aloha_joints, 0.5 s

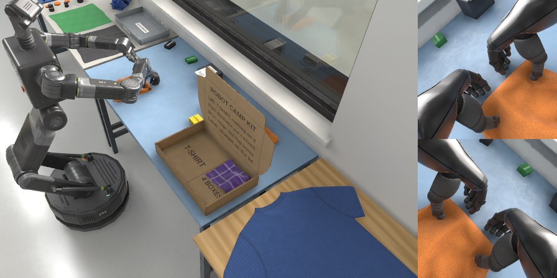R joints 70 19 -88 73 63 -52 43, 545 -5 23, -23 13 -96, 92 35 -18, 52, tips 15 13 124, 21 80 125, 4 80 125, -12 81 121, -27 83 109. L joints 56 27 -64 79 55 -62 30, 544 83 23, -23 -13 -96, -93 33 18, 51, tips 15 -14 125, 21 -80 125, 4 -80 125, -13 -81 122, -27 -83 109. Torso joints 321. Base. Camera -137 -1611 1385, 39 55 -74, 82 -57 1
[0.976, 0.469, -1.121, 1.370, 0.962, -1.088, 0.521, 0.54, 0.015, -0.014, 0.125, 0.021, -0.080, 0.125, 0.004, -0.080, 0.125, -0.013, -0.081, 0.122, -0.027, -0.083, 0.109, 1.221, 0.336, -1.529, 1.276, 1.095, -0.912, 0.752, 0.54, 0.015, 0.013, 0.124, 0.021, 0.080, 0.125, 0.004, 0.080, 0.125, -0.012, 0.081, 0.121, -0.027, 0.083, 0.109, 0.321, 0.000, 0.000, 0.000]

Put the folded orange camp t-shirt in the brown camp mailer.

[0.976, 0.467, -1.121, 1.373, 0.959, -1.091, 0.525, 0.53, 0.015, -0.014, 0.125, 0.021, -0.080, 0.125, 0.004, -0.079, 0.125, -0.013, -0.081, 0.122, -0.027, -0.082, 0.109, 1.220, 0.343, -1.528, 1.283, 1.092, -0.911, 0.755, 0.54, 0.015, 0.014, 0.125, 0.021, 0.079, 0.125, 0.004, 0.080, 0.125, -0.012, 0.081, 0.121, -0.027, 0.083, 0.109, 0.321, 0.000, 0.000, 0.000]
